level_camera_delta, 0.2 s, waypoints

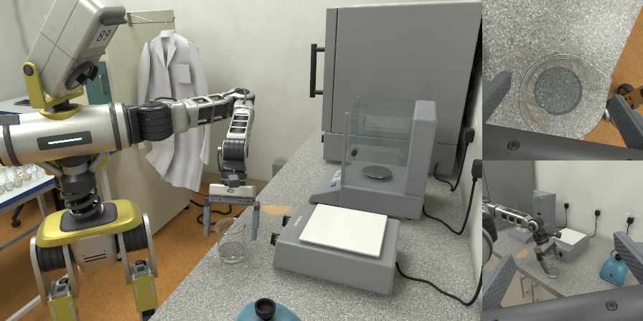R -460 181 683, 98 7 20, 21 -27 -94, 110. L -49 528 803, -9 90 -42, -98 -1 21, 110. Camera 600, -2 38 92, 100 4 0

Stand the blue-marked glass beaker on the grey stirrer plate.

R500501500 L498520491500500500500
